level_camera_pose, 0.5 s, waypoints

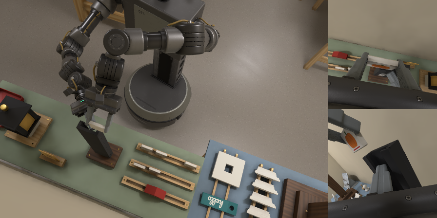R -206 870 312, 36 -3 -93, -88 31 -35, 0. L -167 774 283, -24 73 -64, -94 0 35, 57. Base. Camera 1227, 7 91 41, 100 -7 0
R448717328536497407412531465000 L458694321476573436406500535057 B500500500

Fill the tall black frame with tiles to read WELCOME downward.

R449717328 L448697324475572436407500535047
